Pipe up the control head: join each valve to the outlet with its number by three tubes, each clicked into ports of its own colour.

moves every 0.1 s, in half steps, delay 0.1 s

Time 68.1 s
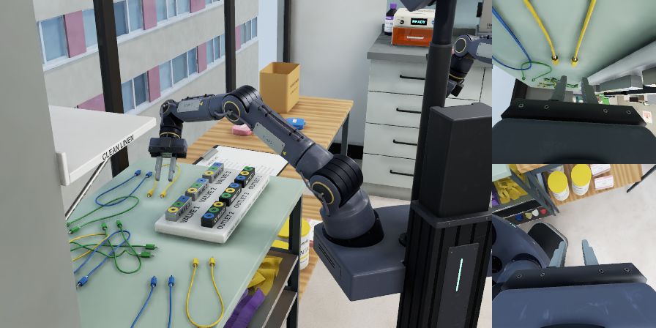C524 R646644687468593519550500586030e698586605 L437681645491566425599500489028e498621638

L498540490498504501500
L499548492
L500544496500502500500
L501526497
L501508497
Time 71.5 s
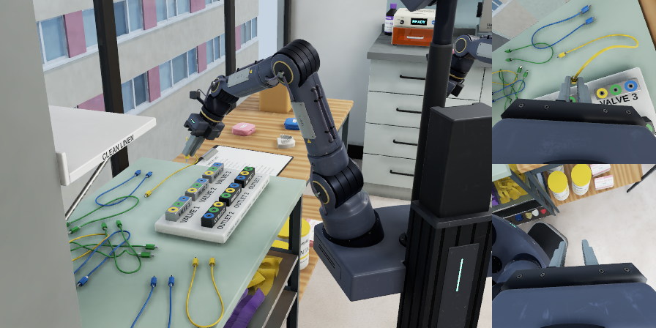C524 R646644687468593519550500586030e697586605 L457662648448585508561531573012e530579586

L551514513548484501500
L542524513536488498500
L533532512521494498500
L526534511508498499500
L514526507
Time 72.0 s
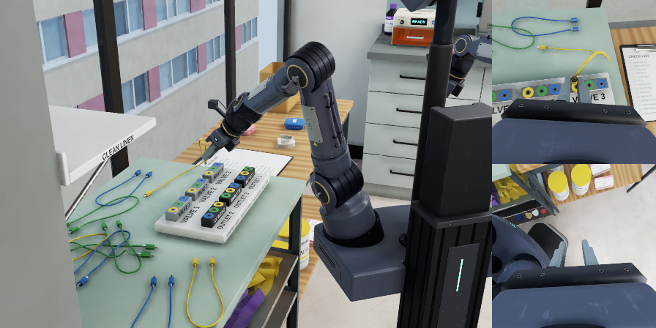C524 R647644687468593519550500586030e697586605 L470667652444576533551500586012e536578577

L503510503
L502502499
hold
hold
hold
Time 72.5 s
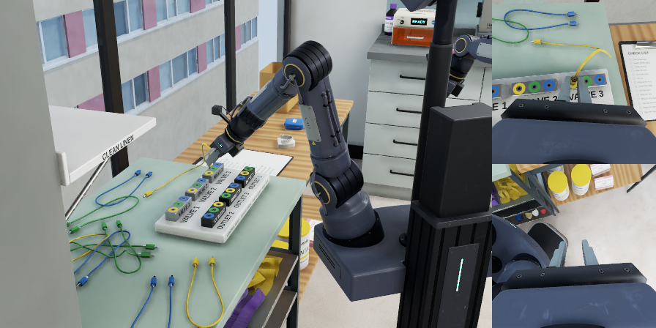C524 R647644687468593519550500586030e697586605 L472670653444576533551499586012e535578579

L499506498
L499514498
L500514500
L500512500
L499510498498500501500
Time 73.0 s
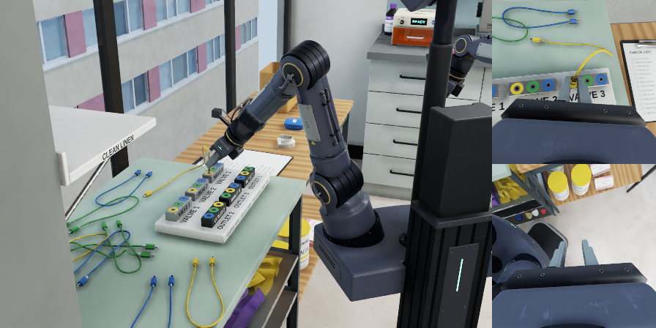C524 R647644687468593519550500586030e697586605 L472673653444576533551499586012e534578581

L501510497
L502514499499500498500
L503518497
L503522497498500496500
L503524497496500495500
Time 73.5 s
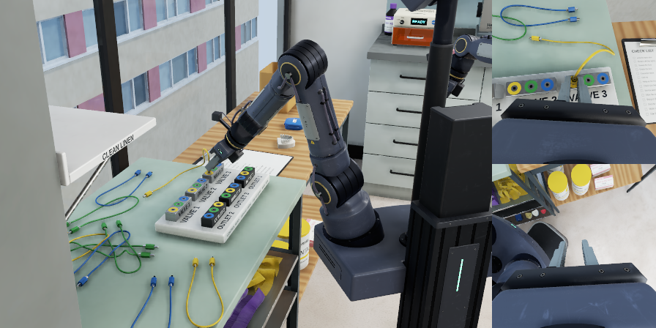C524 R647644687468593519550500586030e697586605 L472675653443575533551500586012e533578583

L503528497495500493500
L503530497
L502530495
hold
hold
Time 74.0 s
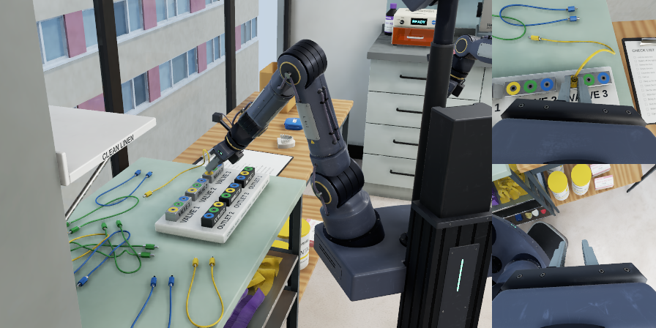C524 R647644687468593519550500586030e697586605 L472676653443575533551500586012e532579583

hold
L503528497494500492500
L502530495
R498498501 L502530495
hold
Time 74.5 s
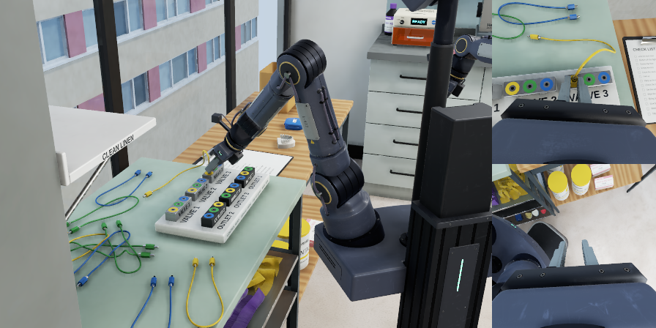C524 R647644687468593519550500586030e697586605 L472677653444576533551500586012e532579584

hold
L503520497
L503510497498500496500
L503504497
L501498497499500498500
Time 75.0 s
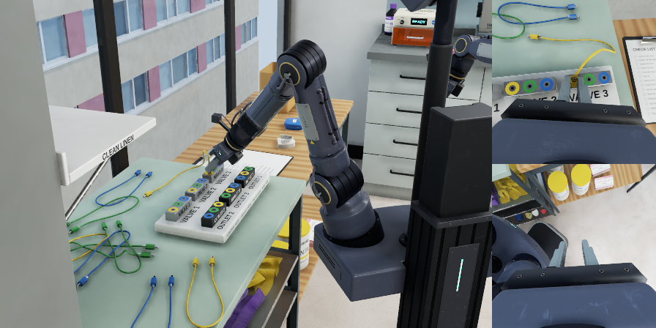C524 R647644687468593519550500586030e697586605 L472677653444576533551500586012e532579583

hold
L501496497
hold
hold
L502498499
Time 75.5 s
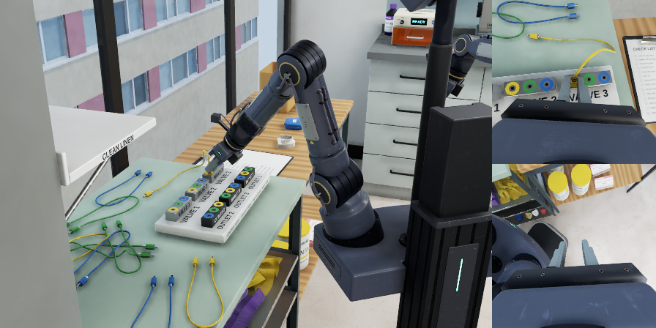C524 R646644687468593519550500586030e697586605 L472677653445577533551500586012e532579583

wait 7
L502498499500500500510
L502498499500500500509
hold
hold
hold
L499500498
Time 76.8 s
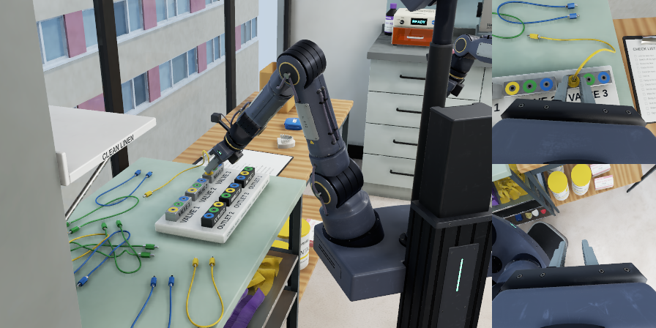C524 R647644687468593519550500586030e697586605 L472676653445577533551500586021e532579583

L499500498
L507486495
L519464488
L531446481
L538436478
L547436472
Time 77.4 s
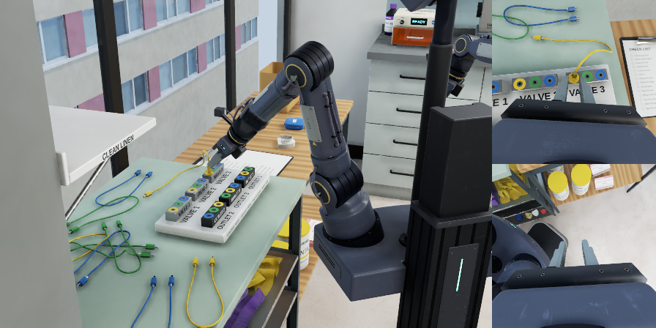C524 R647644687468593519550500586030e697586605 L475670651445577533551500586021e537578576

L553444467
L557456465498500501500
L559466465494502502507
L561474464486506504500
L562480461477510507500
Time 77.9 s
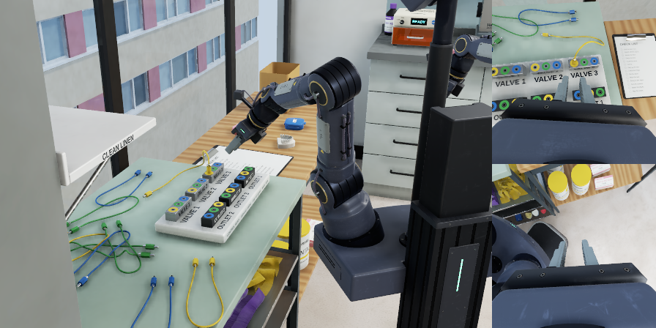C524 R647644687468593519550500586030e697586605 L490656642444577532552502586021e549583555

L543486463467514509500
L517488463459516511500
L477494475454520510500
L438500498449522508500
L418504511446522505500
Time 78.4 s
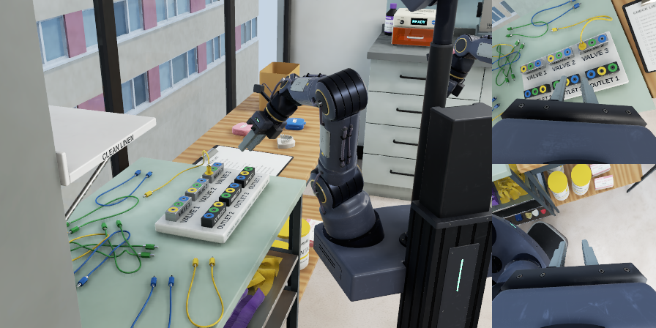C524 R647644687468593519550500586030e697586605 L497652633441579516562532572028e550586550

L417504513448524505500
L418502512447524503500
L422500511448524500500
L420500512446524496500
L423500513446524495500
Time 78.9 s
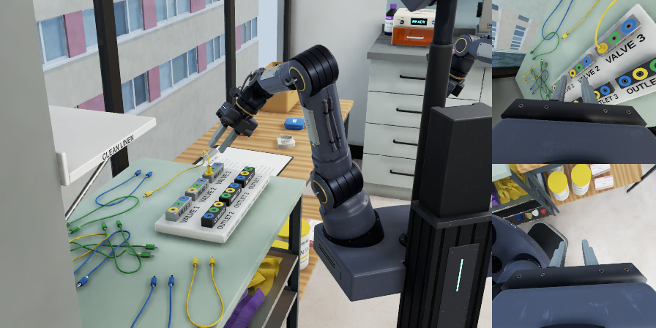C524 R647644687468593519550500586030e697586605 L475653636440579488573560532028e537579574

L425500512447522492500
L424502510447522487500
L425506512448522485500
L425512512448520485500
L425524512448520480500
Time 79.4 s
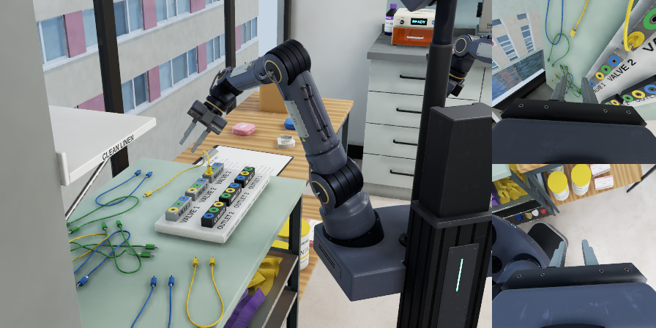C524 R647644687468593519550500586030e697586605 L454653639443573462581556485028e523582598

L426534509450520478500
L430548510454518478500
L435562510455516475500
L445572508458512476500
L457574505465510478500
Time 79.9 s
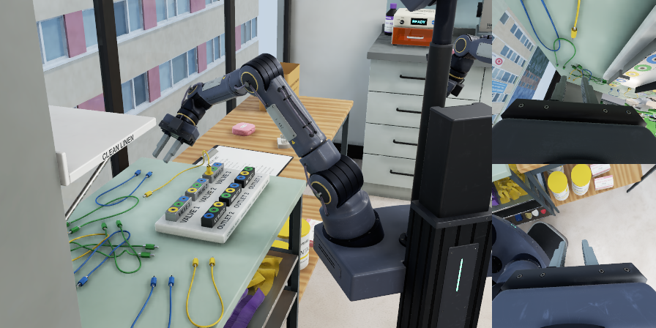C524 R646644687468593519550500586030e698586605 L434665643449562440585522452028e509597622

L468566502476508484500
L477552501485506491500
L487530501
L496512500
L499502498500500500500
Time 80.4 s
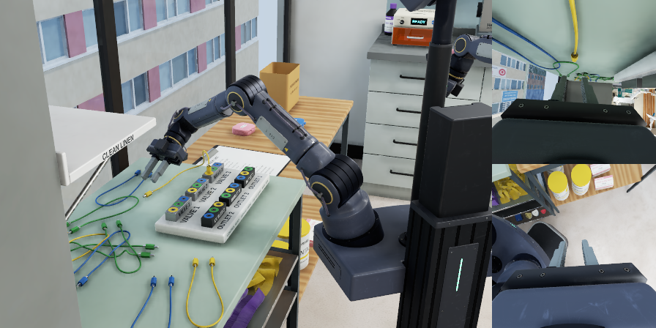C524 R646644687468593519550500586030e698586605 L425681644453554430583500444028e500613634

hold
hold
hold
L502520499502498499500
L501544502502496499500
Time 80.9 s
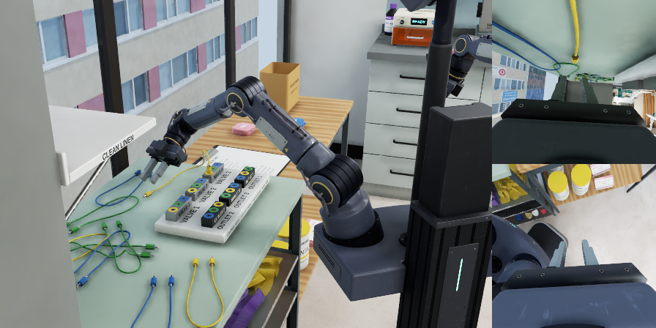C524 R646644687468593519550500586030e698586605 L425682644453554430583500445028e500613634

L501550502501496502500
L502540499501496502500
L501522497
hold
hold
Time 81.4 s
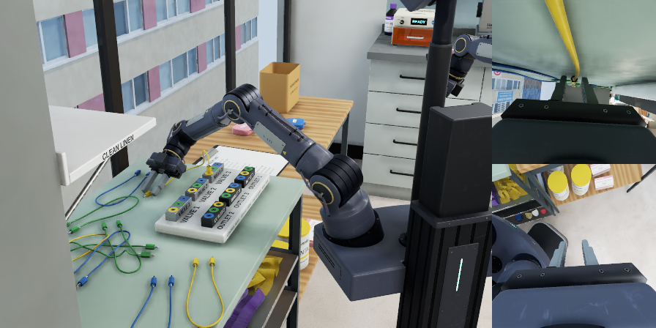C524 R646644687468593519550500586030e698586605 L425692644456554429585501447028e498619637

L502500499500502500472
hold
hold
hold
L500500500502500499500
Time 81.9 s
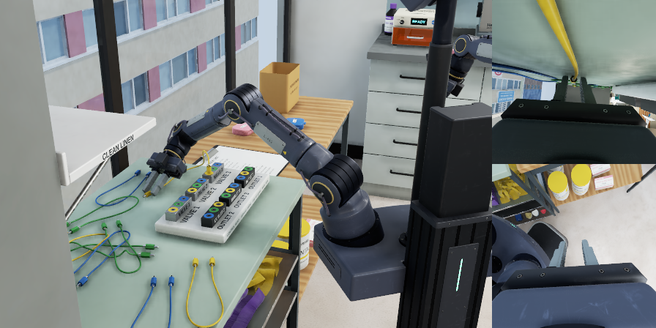C524 R647644687468593519550500586030e698586605 L425692644455554429585500447016e498619637

hold
hold
hold
L499476498503500501500
L499450498506498504500
L503424497513494510500
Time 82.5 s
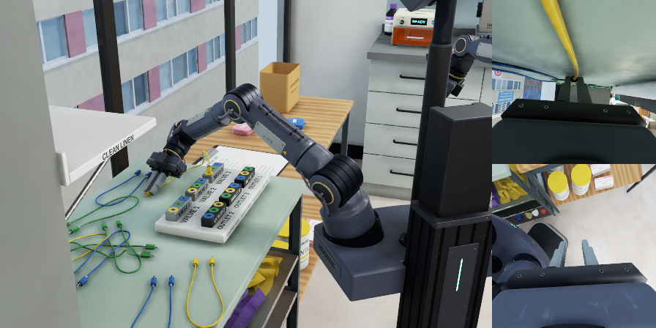C524 R646644688468593519550500586030e698586605 L425690644455555430585501447012e498618637

L506412498522492517500
L514404496533488523500
L524400490541482526500e535420433
L541412485546480526500
L554426479548478526500
